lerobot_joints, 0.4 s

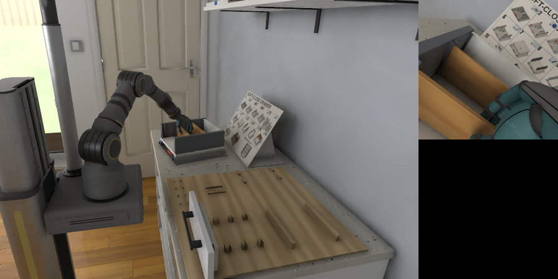R joints -59 46 4 75 -48 39 90, 397 488 102, 0 14 -99, 99 12 1, 15, tips 13 26 104, 18 53 105, 4 53 105. Torso joints 495. Base. Camera 190 -901 627, 22 90 -37, 97 -23 2
{"j1.pos": -58.8, "j2.pos": 45.6, "j3.pos": 4.2, "j4.pos": 75.2, "j5.pos": -48.2, "j6.pos": 39.5, "j7.pos": 89.7, "grip.pos": 18, "thumb_x.pos": 13.2, "thumb_y.pos": 25.6, "thumb_z.pos": 104.2, "index_x.pos": 17.6, "index_y.pos": 52.7, "index_z.pos": 105.1, "middle_x.pos": 3.9, "middle_y.pos": 52.9, "middle_z.pos": 104.8, "t1.pos": 494.9, "forward.pos": 0.0, "left.pos": 0.0, "turn_left.pos": 0.0}

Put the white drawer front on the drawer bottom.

{"j1.pos": -57.3, "j2.pos": 41.6, "j3.pos": 6.6, "j4.pos": 73.0, "j5.pos": -45.0, "j6.pos": 44.6, "j7.pos": 84.0, "grip.pos": 19, "thumb_x.pos": 13.2, "thumb_y.pos": 25.1, "thumb_z.pos": 104.3, "index_x.pos": 17.6, "index_y.pos": 52.9, "index_z.pos": 105.0, "middle_x.pos": 3.0, "middle_y.pos": 52.8, "middle_z.pos": 105.7, "t1.pos": 494.9, "forward.pos": 0.1, "left.pos": -0.2, "turn_left.pos": 0.0}
